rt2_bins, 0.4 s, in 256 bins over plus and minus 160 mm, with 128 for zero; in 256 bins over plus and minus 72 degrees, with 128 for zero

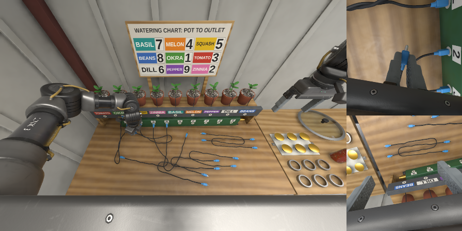R 428 -465 441, 0 0 -100, 0 100 0, 110. L 516 260 105, 8 22 -97, 93 -36 0, 12. Base. Head 0 52. Camera 125 0 784, 62 0 -79, 0 -100 0

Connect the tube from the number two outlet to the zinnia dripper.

0 128 128 128 128 128 128 0 146 71 156 122 130 72 255 128 128 128 128 128
